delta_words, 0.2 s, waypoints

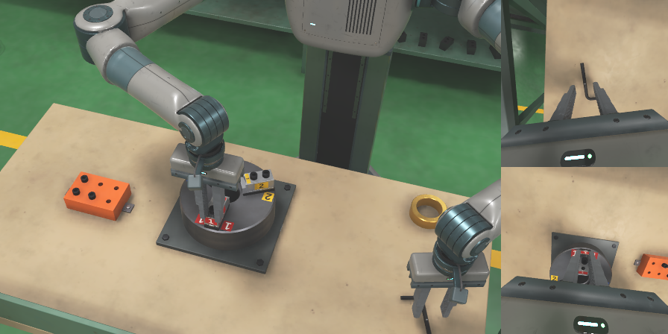R -86 1004 774, 0 100 1, -95 0 30, 20. L 342 1093 606, 0 100 0, -100 0 -2, 44. Base. Camera 1137, -1 75 67, 100 1 0

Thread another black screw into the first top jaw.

R right 10 away 26 tipaway 0 close 1 L up 1 away 1 tipaway 0 B500500499
